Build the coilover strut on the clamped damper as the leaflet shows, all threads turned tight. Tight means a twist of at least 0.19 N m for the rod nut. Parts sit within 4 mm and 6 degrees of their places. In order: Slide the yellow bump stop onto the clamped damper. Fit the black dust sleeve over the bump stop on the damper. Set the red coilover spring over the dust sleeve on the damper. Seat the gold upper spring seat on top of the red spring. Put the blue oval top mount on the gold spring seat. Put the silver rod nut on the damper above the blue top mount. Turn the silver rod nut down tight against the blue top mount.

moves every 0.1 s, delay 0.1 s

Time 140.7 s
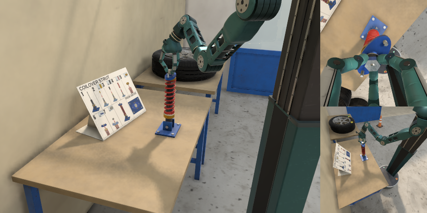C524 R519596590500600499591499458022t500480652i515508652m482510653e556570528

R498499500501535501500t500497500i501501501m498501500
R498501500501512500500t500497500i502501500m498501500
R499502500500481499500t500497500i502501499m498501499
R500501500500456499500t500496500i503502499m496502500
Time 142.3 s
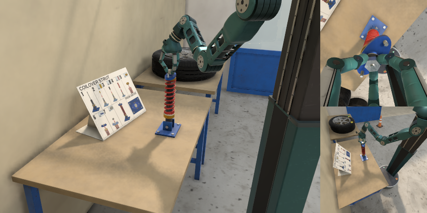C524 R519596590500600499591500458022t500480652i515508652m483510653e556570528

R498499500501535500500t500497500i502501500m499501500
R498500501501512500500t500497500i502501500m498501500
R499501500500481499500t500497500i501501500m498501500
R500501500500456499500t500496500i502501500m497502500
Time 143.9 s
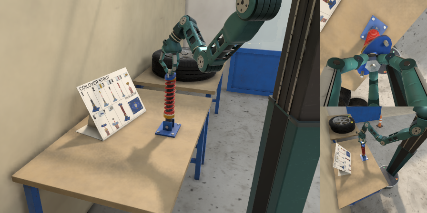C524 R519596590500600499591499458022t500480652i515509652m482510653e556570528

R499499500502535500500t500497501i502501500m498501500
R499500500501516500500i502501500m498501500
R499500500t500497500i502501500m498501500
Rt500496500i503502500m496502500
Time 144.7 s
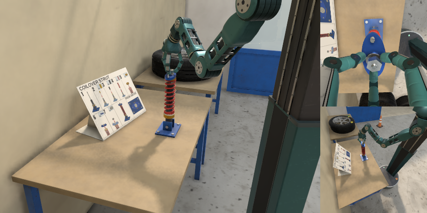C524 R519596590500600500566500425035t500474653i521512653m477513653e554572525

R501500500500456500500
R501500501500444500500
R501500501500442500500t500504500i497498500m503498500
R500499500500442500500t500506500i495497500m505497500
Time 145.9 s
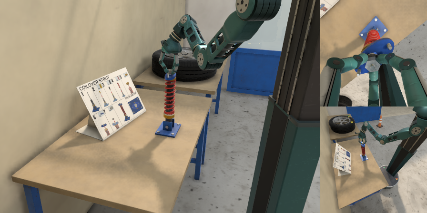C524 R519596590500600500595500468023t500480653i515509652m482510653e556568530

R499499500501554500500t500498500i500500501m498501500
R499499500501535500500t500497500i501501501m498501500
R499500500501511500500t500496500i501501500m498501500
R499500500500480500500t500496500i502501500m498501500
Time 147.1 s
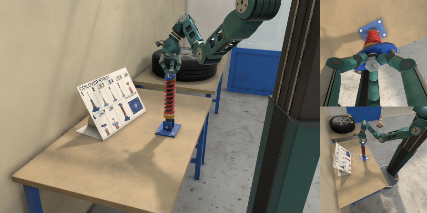C524 R519596590500600500593500537025t500479653i516509653m481511653e556560538

R500499500500545500500
R500499499500557501500m510494496
R500499499500558500500t500505498i492496497m508495497
R499499500501557500500t500502499i497498499m503499499
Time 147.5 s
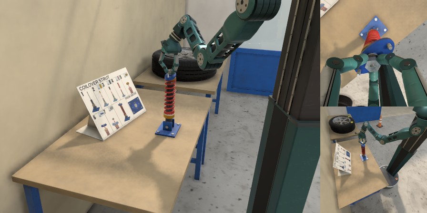C524 R519596590500600500597500477022t500480652i515509652m482510652e556569530

R499499500501553500500t500499500i501500500m499500500
R499499500501535501500t500498500i501501500m499501500
R499499500501512500500t500498500i501501499m498501499
R499500500500481499500t500497500i501501499m498501499
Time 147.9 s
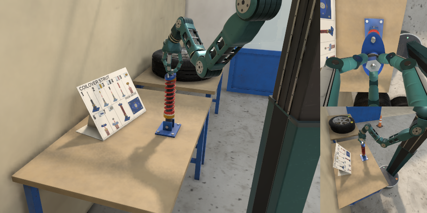C524 R519596590499600500567501426027t500478652i517510653m480511652e554572525

R500500500500456499500t500499500
R500500501500444500500
R501500500500442500500t500501501i498499500m501500501
R500500500500442500500t500503501i497498501m502499501
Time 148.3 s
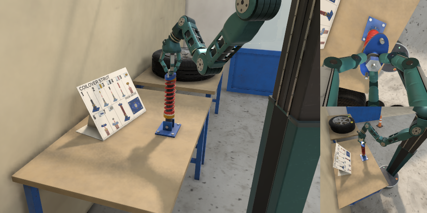C524 R519596590501600500597500476030t500477652i518511652m479512651e556567532

R500500500500446500500t500504501i501500501m503498501
R500499500499465501500t500499500i501501500m504498500
R500499500499489501500m504497500
R500500500500520500500t500502499i498499499m501499499
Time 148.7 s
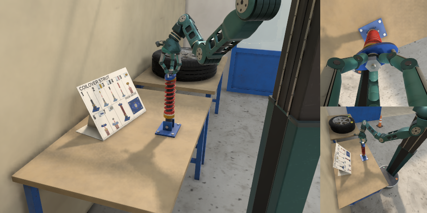C524 R519596590500600500593500537028t500477653i518511653m481511653e556560538

R500500500500544500500t500507498i493496497m505497497
R500500499500556500500t500511497i488493495m510494495
R500500500500559500500t500509497i490494496
R499500500501558500500t500502499i498499499m503498499
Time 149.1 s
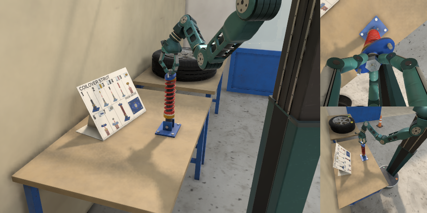C524 R519596590500600500595500467023t500480652i515509652m482510652e556568530

R499499500501553500500t500498500i503501501m499501501
R499499500501535501500t500496500i503502500m498501500
R499500500501516500500t500496500i503502500m498501500
Rt500496500i503502500m498501500
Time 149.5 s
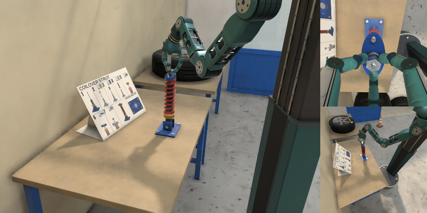C524 R519596590499600501566501425029t500477652i518511652m480512653e554572525

Rt500498500m498501500
hold
Ri501501500
R500500500500496500500
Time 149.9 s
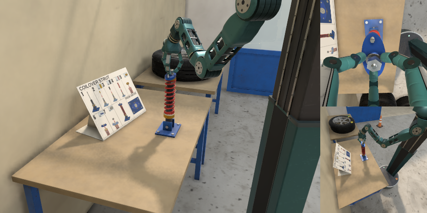C524 R519596590500600501565501424034t500474653i521512653m478513653e554572525

R500500500499477500500
R500500500499456500500
R501500501500444500500
R501500501500442500500t500503500i498499500m504498499
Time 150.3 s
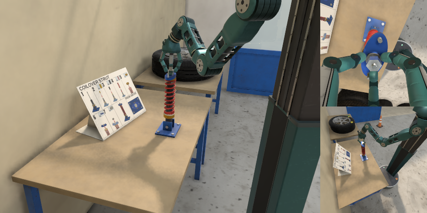C524 R519596590501600500594500466034t500474653i521512652m478513653e556569529

R500499500500442500500t500505500i496498500m505497499
R499499500500446500500t500505500m505497500
R500499500499465501500t500503500i496497500m501500500
R500500500499489501500t500499500i496497500
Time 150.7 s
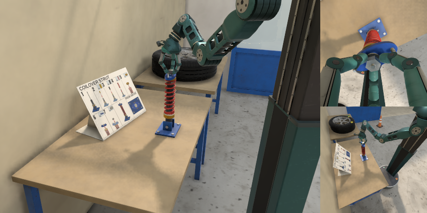C524 R519596590500600501593500536026t500479653i518510653m481511653e555560537

R500500500500520500500i496497500
R500500500500544500500i498499500
R500500499500556500500t500506498i496498498m506497498
R500500499500558500500t500508497i494496496m509495496
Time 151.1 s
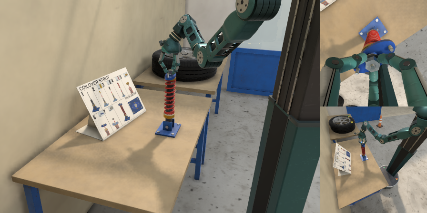C524 R519596591500600500599500488026t500477653i516509653m480512653e556566532

R499500499500558500500t500505498i497498497m506497497
R499499499501554501500t500500499i502501499m501500499
R499499500501536501500t500496500i506503500m498501500
R499499500501512500500t500496500i506504500m497501500
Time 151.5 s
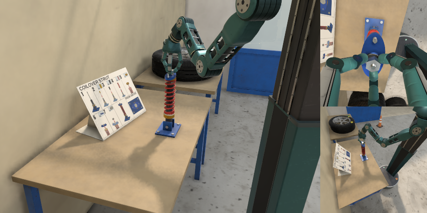C524 R519596590499600500568500427028t500478652i518510652m480512652e555572525

R499500500501481499500
R500500500500456499500
R501500501500444500500
R501500501500442500500t500502500i498499500m502499500
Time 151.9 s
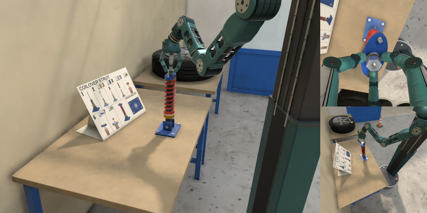C524 R519596590501600500594499467035t500475652i522513652m478513652e556569529

R500500500500442500500t500504500i496498500m504498500
R499499500500447500500t500504500
R499499500499465501500t500504500i496498500m504497500
R500500500499489501500t500499500i496498500m505497500
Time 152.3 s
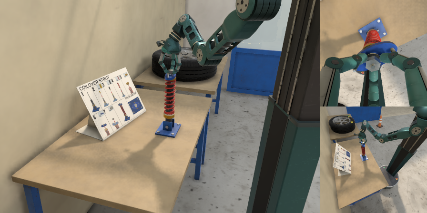C524 R519596590500600501593500536028t500478652i519511652m481511653e555560537

R501500500500520500500i496498500m501500499
R501500500500544500500t500498500i496498500m500500499
R499500499500556500500t500501500i501500500m502499499
R499500499500558500500t500503499i499499499m504497499
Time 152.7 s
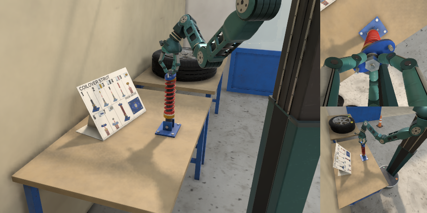C524 R519596591500600500599500488027t500476653i517510653m480511653e556566532

R499500499501559500500t500501500i500500499m502499500
R498500500501554501500t500499500m499500500
R498500500501535501500t500497500i501500500
R499500501501512500500t500497500i501501500m498501500
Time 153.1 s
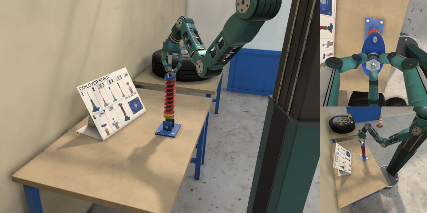C524 R519596590499600500567501426031t500475653i519511653m479512653e554572525

R500500500500481499500t500497500i501501500
R500500500500456499500t500499500
R500500500500444500500
R500500501500442500500t500503500i497498500m504497499
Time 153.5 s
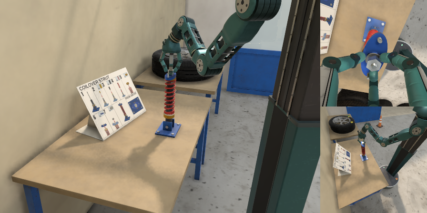C524 R519596590501600500594500467033t500473653i520511653m478512653e556569529

R501500501500442500500t500505500i495497500m506496499
R500499500500446500500t500505500
R500499500500465501500t500505500i499499500m501499500
R499500500499489501500t500502499i496498498m504498498
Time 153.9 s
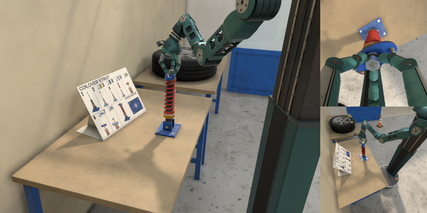C524 R519596590500600501593500536027t500478653i517510654m480511654e556561537

R500500500499520500500t500506497i491495495m510494495
R500500500500544499500t500509495i486492492m516491492
R499500499500556500500t500510496m516491492
R499499499501558501500t500507497i491495496m511494495
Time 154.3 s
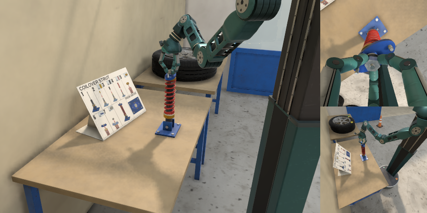C524 R519596590500600500597500477022t500480652i514508651m482510653e556566532

R499499500501558501500t500502500i497499499m503498499
R498499500501553500500t500499500i501501500m499501500
R498499501501535500500t500498500i502501500m498501500
R499500500501516500500t500496500i502501500m498501500
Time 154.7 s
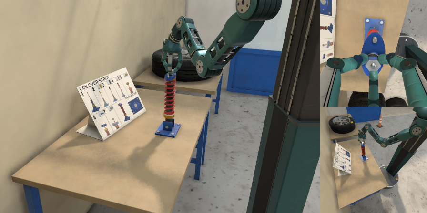C524 R519596590500600500568500427026t500479652i517510652m481511653e554572525

Ri501501500m498501500
R500500500i502501500m497501500
hold
Ri502501500
R500500500500496500500i503502500
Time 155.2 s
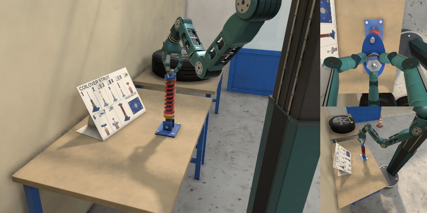C524 R519596590500600501565501424032t500476652i519511652m478513653e554572525

R500500500499477500500t500499500
R501500500499456499500m500500499
R501500500500444500500
R500500500500442500500t500502500i498499500m504498499
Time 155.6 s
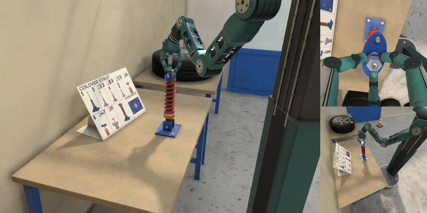C524 R519596590501600500590499457034t500475652i522513652m478513653e556569529

R500500501500443500500t500504500i496498500m504498500
R500499500500447500500
R500499500499465501500t500504500i496498500m504498500
R500500500499489501500t500504500i496498500m504498500
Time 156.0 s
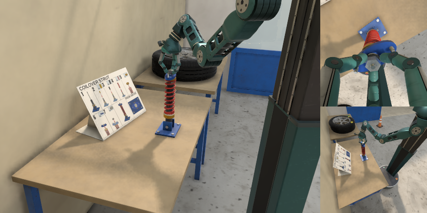C524 R519596590500600501595499533027t500478652i519511652m481511652e555560537

R500500500500520500500t500504500i496498500m500500501
R500500500500544500500t500499500i496498500m499500500
R500500500500556500500i498499500
R500500500500558500500t500502499i498499499m504498498
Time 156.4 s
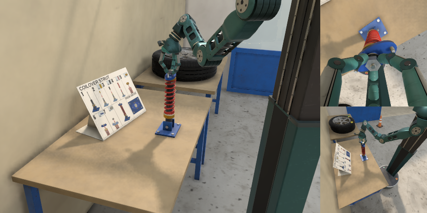C524 R519596590500600500600500498025t500479653i516509653m480511653e556566532

R500500499501558500500t500502500i499500499m502499500
R499500499501554501500t500501500i501500499m501500500
R499500500501536501500t500499500i501501500m499501500
R499500500501512500500t500498500i502501500m498501500
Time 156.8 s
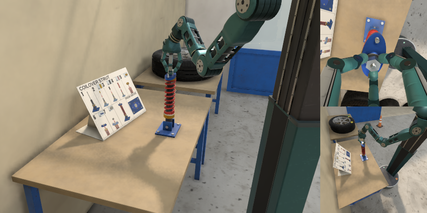C524 R519596590499600500570501429026t500479653i517510653m480512654e555572525

R500500500500480499500t500497500i502501500m498501500
R500500500500456499500t500496500i505503500m497502500
R501500501500444499500i504502499m499501499
R500500500500442500500t500504500i496498500m505497499
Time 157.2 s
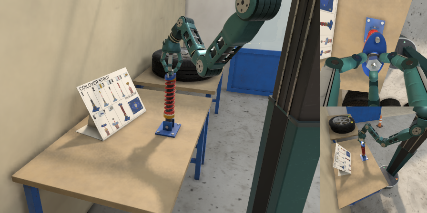C524 R519596590500600500590500457033t500475653i521512653m477513653e556569529

R500500500500442500500t500506500i495497500
R500500500500447501500
R500499501500465501500t500501499i494497499m500500499
R500499501499489500500t500505497i495497497m505497497
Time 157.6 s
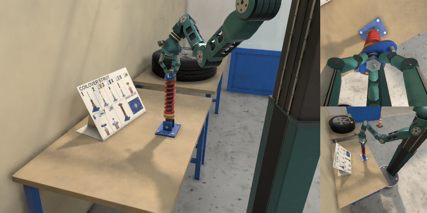C524 R519596590500600501595500533026t500479653i517510653m481511653e556561537

R501500500499520500500t500509496i491495495m510494495
R501500499500544500500m511494495
R500499499501556500500m510494496
R500499499500558500500t500506498i494497497m508495497
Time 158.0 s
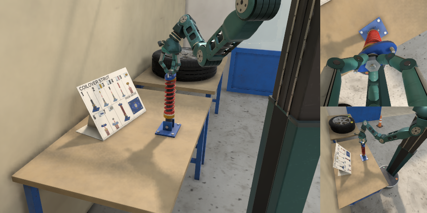C524 R519596590500600500600500498022t500480652i515509652m482510652e556567532

R500499500500558501500t500502499i498499499m502499499
R499499500501554500500t500499500i501500500m499500500
R499499500501535500500t500498500m499501500
R499499500501512500500t500498500i501501500m499501500
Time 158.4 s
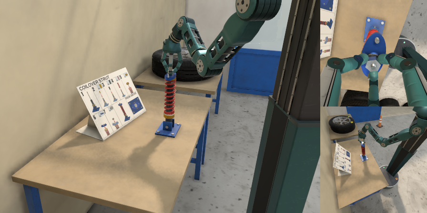C524 R519596590500600500570500429025t500479652i516510652m480511653e554572525

R499500500500481499500t500497500i501501500m498501500
R500501500500456499500i502501499m498501499
R500500500500444500500m499501499
R501500500500442500500t500503500i498499500m503498500
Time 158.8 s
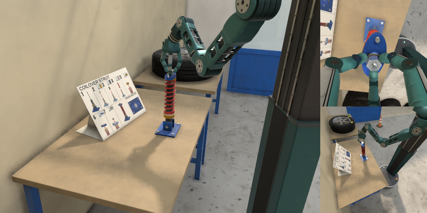C524 R519596590501600500590499457030t500476652i518511652m479512652e556569529

R500499501500442500500t500505500
R500499500500447501500
R500500500499465501500t500499500i496498500m499500500
R500500500499489500500i496498500
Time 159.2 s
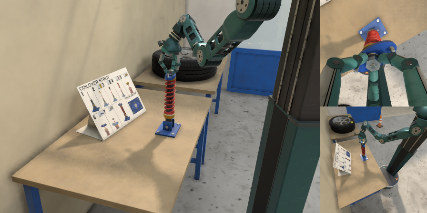C524 R519596590500600501595500532025t500479653i517510652m481511653e556560537

R501500500500520500500t500504499i497498499m504498499
R500500499500544500500t500509497i493496496m509495496
R500500498500556500500t500513495i489494493m514492494
R500500499500558500500t500509496i490494495m511494495
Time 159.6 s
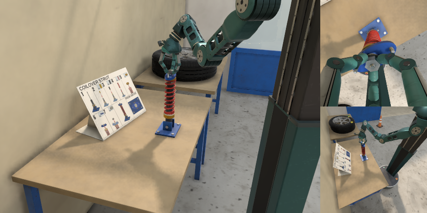C524 R519596591500600500600500498023t500480653i515509652m481511652e556566532

R500499499501558501500t500502499i497498499m503498499
R499499499501554501500t500498501i501500501m498501501
R499499500501535500500t500497500i501501500m498501500
R498499500501516500500t500497500i502501500m497502500
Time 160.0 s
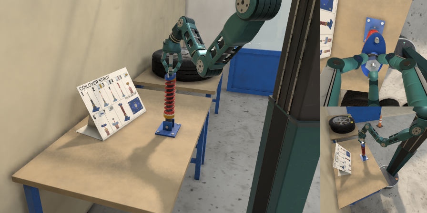C524 R519596590499600500571500429025t500479653i516509653m481511653e554572525

Rt500497500i502501500
Rt500497500i502501500m497502500
R500500500i502501499m498501500
Rm500500499
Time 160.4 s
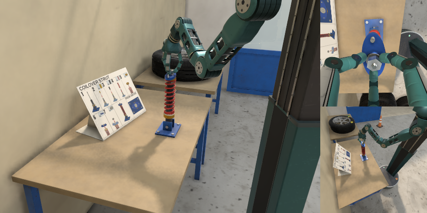C524 R519596590500600501565501424033t500475653i519511653m477513653e554572525

R500500500500496500500i502501500m501499500
R500500500500477499500i503502500
R501500500500456499500i502501500
R501500501500444500500
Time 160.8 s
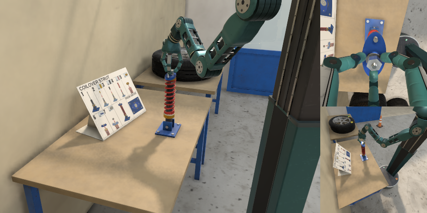C524 R519596590501600501585500448034t500474653i521512652m478513652e555570527

R501500501499442500500t500503500i498499500m502499500
R500499501499443500500t500505500i496498500m504497500
R499499500499447500500t500505500
R500500500500465501500t500506500i496498500m505497500
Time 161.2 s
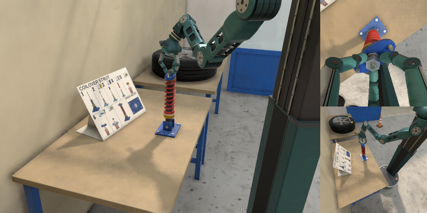C524 R519596590500600500595499533027t500479653i518511652m481511653e556562536

R500500500500488501500t500500499i496498500m500500499
R501500500500519500500i496498500m500500499
R501500500500544500500i496498500
R500500499500557500500i498499500
